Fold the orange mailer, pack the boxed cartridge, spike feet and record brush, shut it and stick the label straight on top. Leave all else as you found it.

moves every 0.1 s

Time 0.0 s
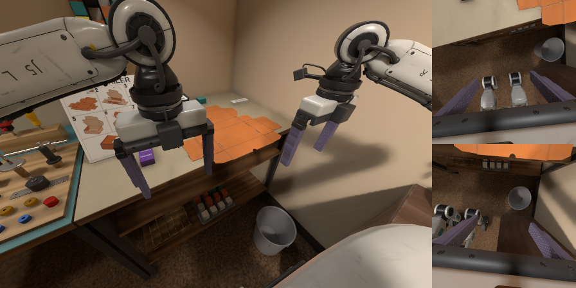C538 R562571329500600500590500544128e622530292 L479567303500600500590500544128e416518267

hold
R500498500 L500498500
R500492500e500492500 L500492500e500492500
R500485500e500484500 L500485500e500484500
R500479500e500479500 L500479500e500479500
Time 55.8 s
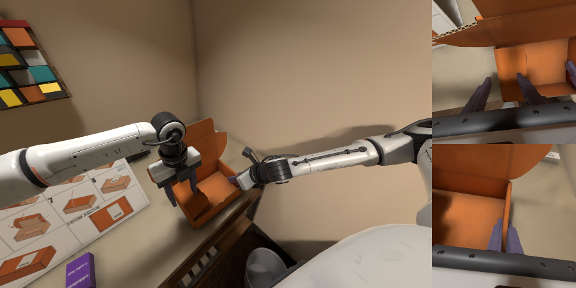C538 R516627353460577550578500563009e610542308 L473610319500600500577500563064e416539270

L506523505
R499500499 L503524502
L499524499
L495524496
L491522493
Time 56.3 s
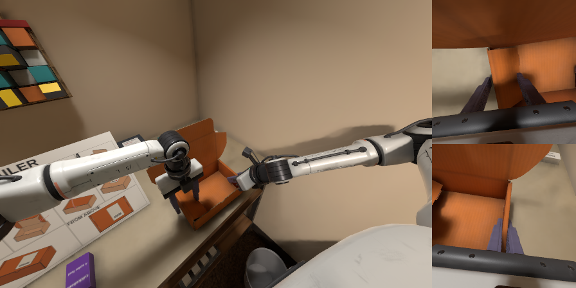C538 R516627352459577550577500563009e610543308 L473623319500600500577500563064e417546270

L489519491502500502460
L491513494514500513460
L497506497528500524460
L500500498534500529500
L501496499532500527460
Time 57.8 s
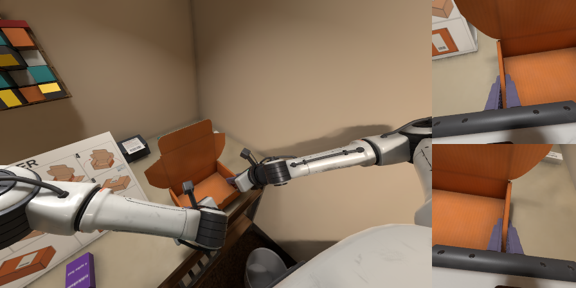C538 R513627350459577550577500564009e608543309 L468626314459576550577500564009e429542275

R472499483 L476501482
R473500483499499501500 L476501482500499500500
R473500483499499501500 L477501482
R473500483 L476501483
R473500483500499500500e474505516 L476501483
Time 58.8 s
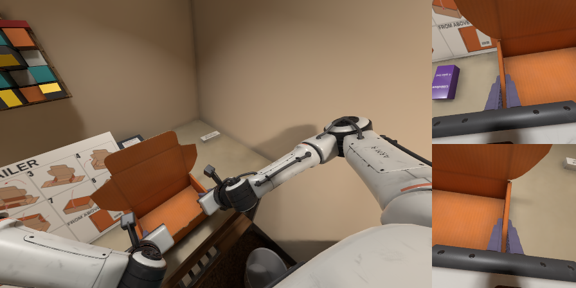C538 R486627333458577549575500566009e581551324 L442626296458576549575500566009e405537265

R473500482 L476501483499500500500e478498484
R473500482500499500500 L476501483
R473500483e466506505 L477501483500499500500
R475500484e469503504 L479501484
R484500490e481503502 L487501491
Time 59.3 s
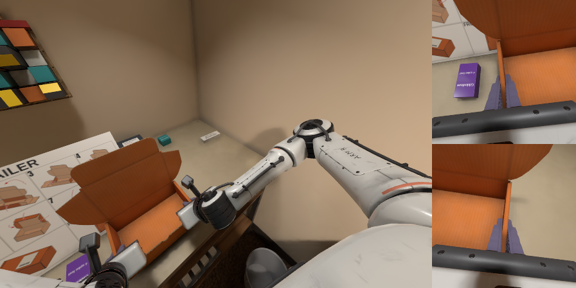C538 R472627324457577548574499567009e564554328 L428626286457576548574500567009e394535256

L496501498
hold
L501501501
R499500499500500500521
hold
hold
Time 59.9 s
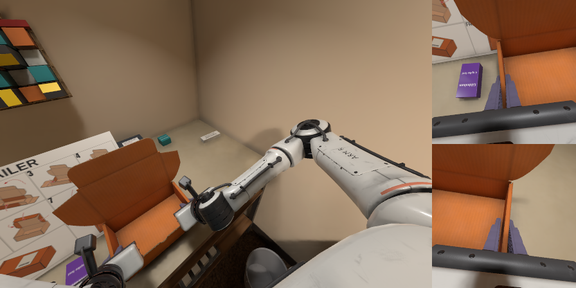C538 R471627323457577548574500567027e562555328 L428626285457576548575500567009e393535255

hold
R501497501499501500500
R504478498496500498500
R505459495493499496470
R499453491489499493500e498460505
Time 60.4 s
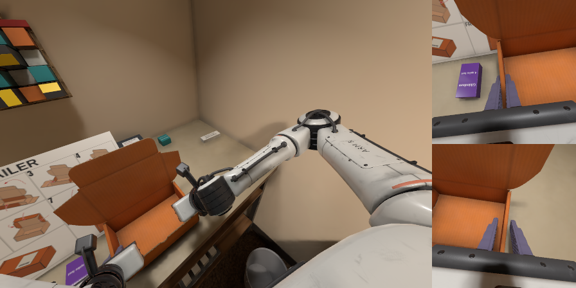C538 R472615321460582542574502567030e564548329 L428626285457576548575500567009e393535255

R490457488486499491500
R475470483480498487500
R462484478475498484500 L499501500500500500510
R456489476474498484500
R457491474475498486500
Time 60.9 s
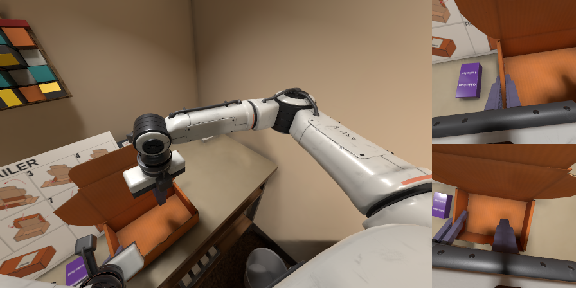C538 R455602311484599503573510567000e542536328 L428626285457576548575500567017e393535255

R458495470483498491500
R458499468492499496500 L500500501
R459502466e455498479 L500499501500500500491
R460505465
R465513470 L500500500
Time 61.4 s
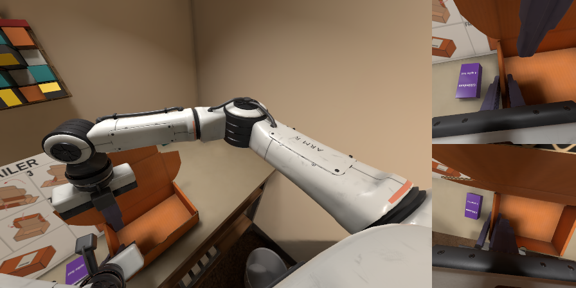C538 R432603292491599490573514567000e514537317 L428626286457576548575500567011e393535255

R472523476
R484525486 L501502499500500500497
R495521496 L502504499499499500500
R501518502 L502504498
R502517503 L501504498500500500495
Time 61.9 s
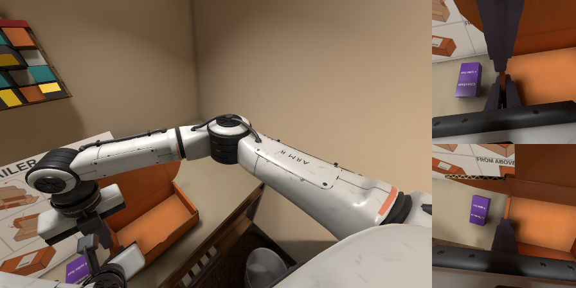C538 R426613287489599490573515567000e506543312 L428626285456576548574500567009e393535255

R502516503 L501503499500500500495
L501503499500500500505
R502516503
L500501500500500500500
L499500501
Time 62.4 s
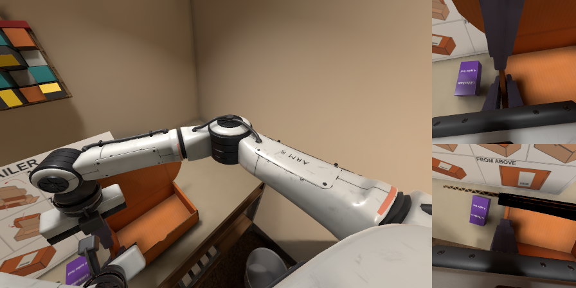C538 R426613287489599490573515567000e506543312 L428627285457576548574500567014e393536256

hold
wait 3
L498501501
hold
L498501502
hold
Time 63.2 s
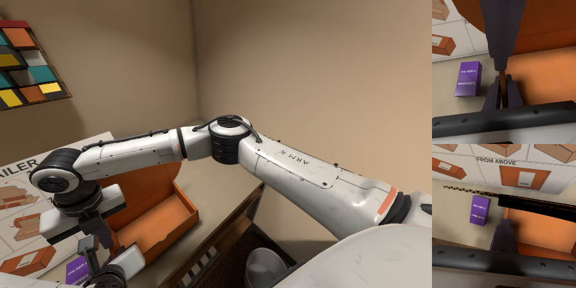C538 R426613287488599490573515567000e506543312 L428627285457576548574500567014e393536256

hold
R504494504e502493502
R509474507501500498540e507482506
R521468514503500499500e519478514
R536476522506500499500e529480520
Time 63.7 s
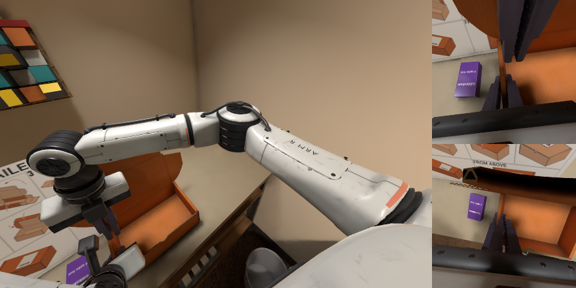C538 R434604292490599494573512567017e511538315 L428627285457577548574500567014e394536255

R543486529507501498500
R545491530506501497500 L500499500499500499516
R546493531505500498500 L499494500497500497500
R545494531505500498540 L499487500494500495500
R544496533506502499540e543492513 L499476500489500491500
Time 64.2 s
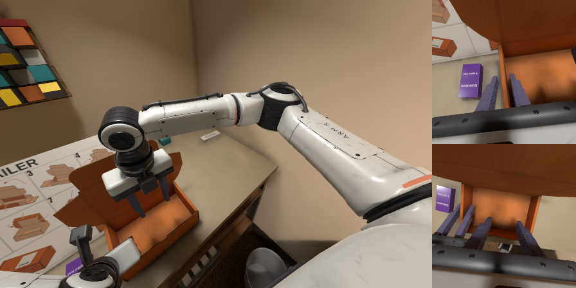C538 R455599306492600504574503567061e532532326 L428624285460580544574500567030e391531252

R541499535506504500524e543494510 L499468500486500487540
R539501536506505501500e547497508 L501465500484499485540
R539503538505506502500e548501505 L503465500482500484527
R538502538505506503500e548502502 L510464502484500485500
R538503537505506502500e545501498 L516467502487500487500
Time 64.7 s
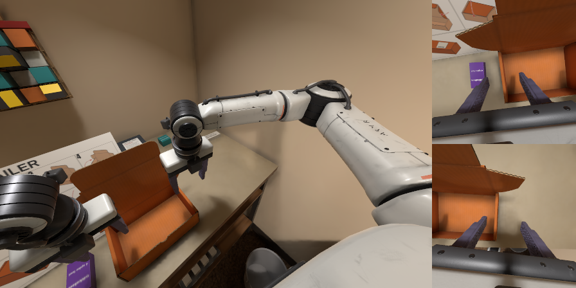C538 R479600328489598516581500559085e559532329 L431604286486598515574500567078e382515234

R538503537505506502500 L512481501492500493500
R538502538505506503500
R538501538505506503500 L500500500499500500500
R538503537505506502500
R537503537505506502500e537502487
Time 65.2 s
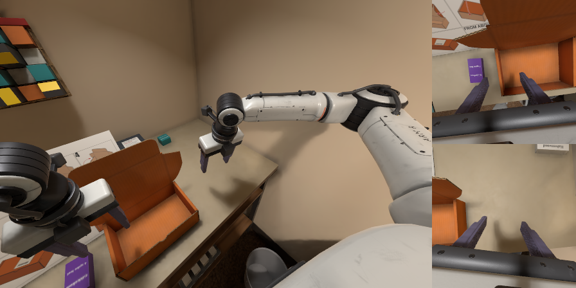C538 R500600349486595527587499549085e583533325 L433599286491599510574500567078e383513233

R538502538505506503500
R539502538505505503500
R539503537505505503500
R538502538506506503500
R535501535505506502500
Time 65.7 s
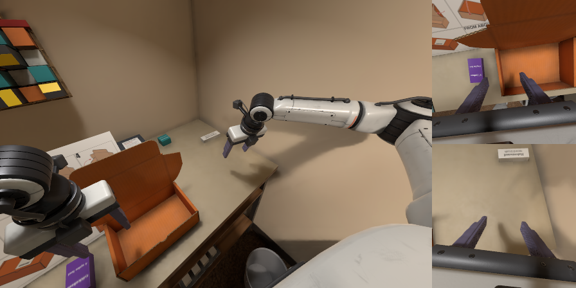C538 R522602370484591537592500540085e600537315 L433600286491599510574500567078e383513234

R522501522503504501500
hold
hold
hold
hold
hold
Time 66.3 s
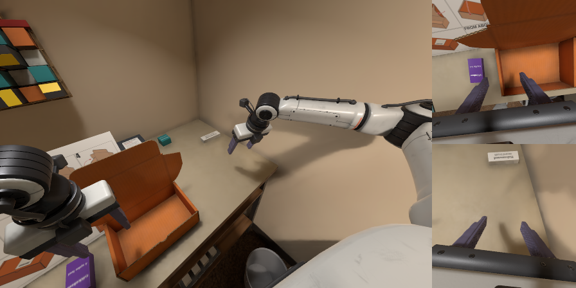C538 R525602373484591539593500538085e603537313 L433600286491599510574500567078e383513234

L501500499
hold
hold
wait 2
B500500502
B501500506
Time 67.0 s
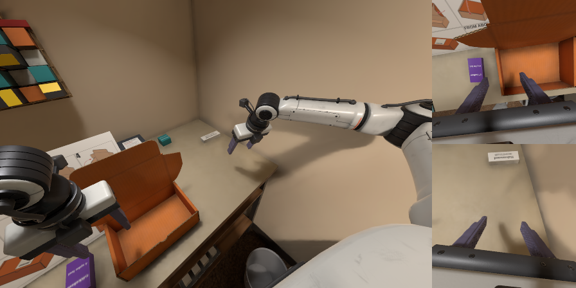C538 R525602373484591539593500538085e603537314 L433600286490599510574500567078e383513234

B502500509
L500500500 B503500511
B503500512
B504500514
B504500516
